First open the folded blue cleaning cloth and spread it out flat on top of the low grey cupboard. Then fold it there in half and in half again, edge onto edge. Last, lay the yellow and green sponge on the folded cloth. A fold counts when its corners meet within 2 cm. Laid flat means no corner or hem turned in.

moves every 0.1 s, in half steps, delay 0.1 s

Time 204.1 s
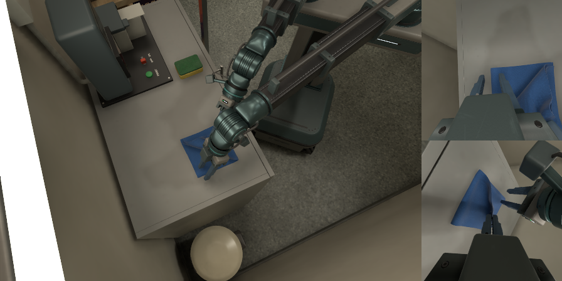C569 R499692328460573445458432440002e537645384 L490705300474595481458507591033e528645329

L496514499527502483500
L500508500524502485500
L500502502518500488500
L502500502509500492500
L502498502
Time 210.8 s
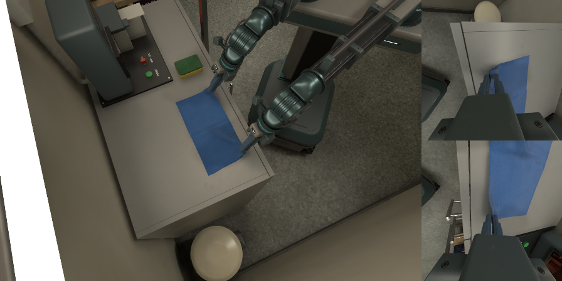C569 R498703378461592496416463460002e538645401 L525703320464592486416461462011e566645346

R507494503513504504528 L505494503516504507520
R513488506518504509500 L511490506521504512500
R516484507521504512507 L518484507527506515500
R513478506523504514500 L514478508534508516500
R502476502527506513500 L502474502540508515500
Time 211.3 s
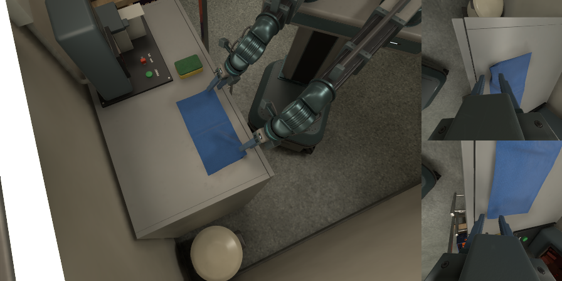C569 R501701379455589511417463457032e543645392 L527701321455589505418461459031e574645334

R473476489528506509500 L473474489538510509500
R444478474529506503500 L442478474535510501500
R422488466526508495500 L420486466527508495500
R414496464518508488500 L416496463518506488500
R412504464511506484500 L414504464511506484500
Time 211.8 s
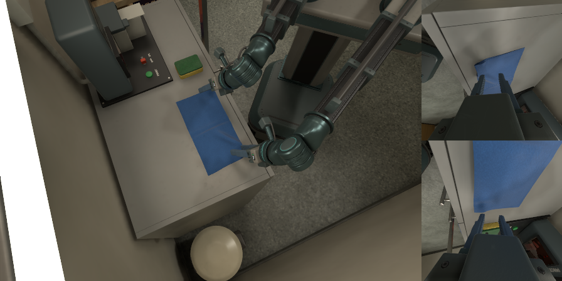C569 R485697372456582537415474455032e527645370 L512697314456582537415474454031e556645310

R416508463505504483500 L414506464507506482500
R429506469503504485500 L429506469503504485500
R449504477502502489500 L449504477500502490500
R473500489 L475500488
L494496499500500498500
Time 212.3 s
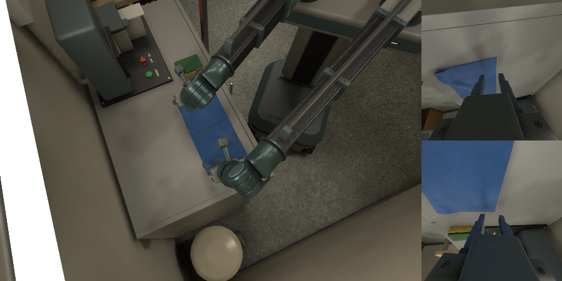C569 R469699365467585540411487456032e505645359 L495699307467585541411486457031e533645299

hold
L502494502
hold
hold
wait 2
R502492502 L502492502
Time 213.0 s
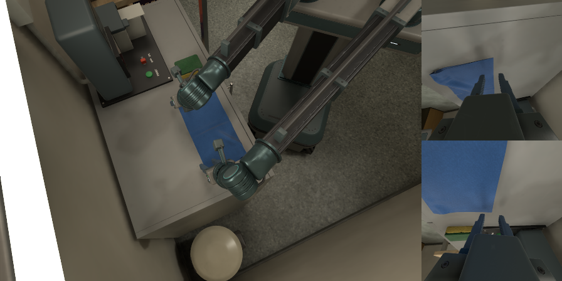C569 R468699365467585540411486456032e505645359 L495699307468585541411487457031e533645299

R502488502 L502488502
hold
hold
hold
R500508502491500494495 L505506495491498494496
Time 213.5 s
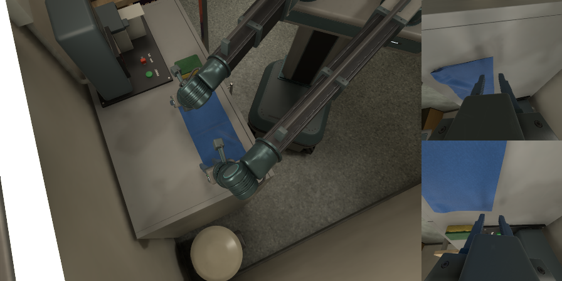C569 R468698365467585540411486456032e505644359 L495698307468585541411487457031e533644299

R499520506483500485487 L513518491483496487489
R496528509473500479500 L517526491473494479500
R497528507466500474500 L518530486468494472489
R499524506464500470500 L512524489466496470500
R499516504464500472500 L507516495466498470500
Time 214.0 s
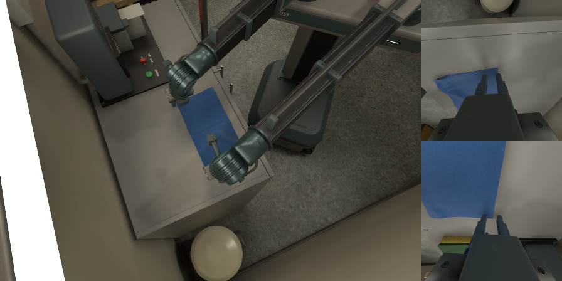C569 R467707367489599513409496459019e494644373 L498706304488598514411496455019e526644310

R500506502471500477500 L504508499471498475500
R502500500478500482500 L502500500478498482500
R502498500488500490500 L502498500488500490500
hold
hold
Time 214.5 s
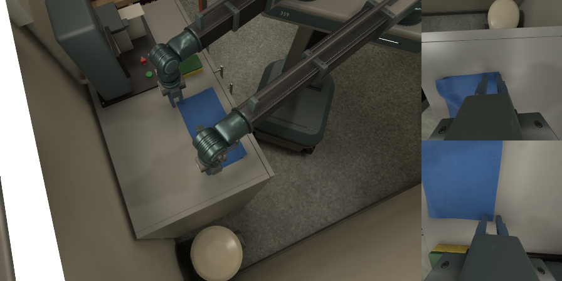C569 R467707366500600500409500459019e487644382 L498707304500600500411500455019e518644319

L502496500500500500500
hold
hold
R504496501500500502496 L504496501500500502496
R505496503500500502489 L507496503500500502489
R509496504 L509496504500500500500
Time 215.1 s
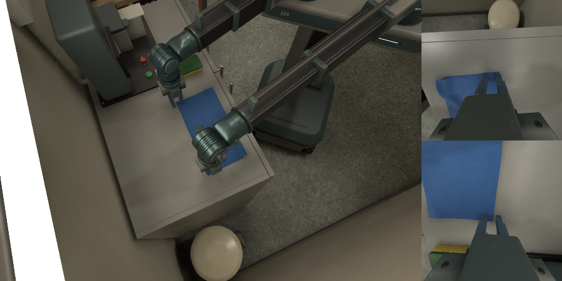C569 R468707367500600499409500459019e487644383 L498707304500600500411500455019e519644319

R509496504502500500482 L509496504500500500481
R509496504 L507496505
R509498504 L507498503
R509496504500500502500 L509496502
R505496503498500502500 L507496503500500502500
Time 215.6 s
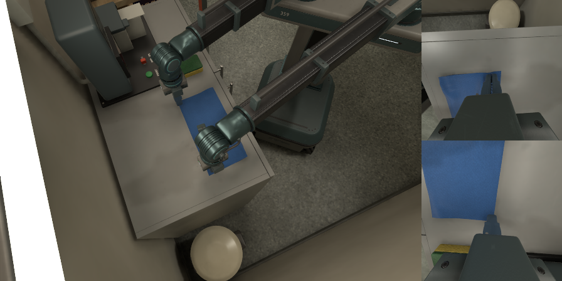C569 R469707367500600499409500459000e489644383 L500707304500600500411500455002e520644320

R504496501495500507500 L504496501495500507500
R502496502492500514500 L504496501490500512500
R505492503486500521500 L504492501484500521500
R507486503479500527500 L507486503479500528500
R509480504477500531500 L509480504475500531500
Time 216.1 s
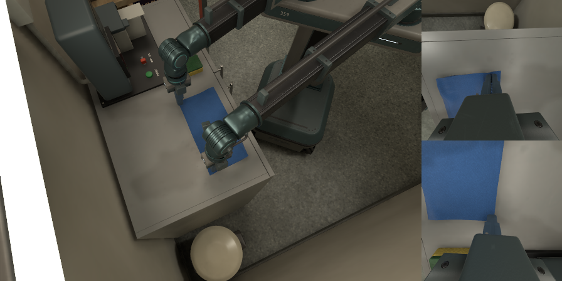C569 R470707367489599490409486460000e498644391 L500707305489599491412486455002e530644327

R509472506477500531500 L509472506475500529500
R513464506473500532500 L511464506475500531500
R516458507472502534500 L516458507474500534500
R516458507477502529500 L518458507477500529500
R513464506482500522500 L514464508482500522500
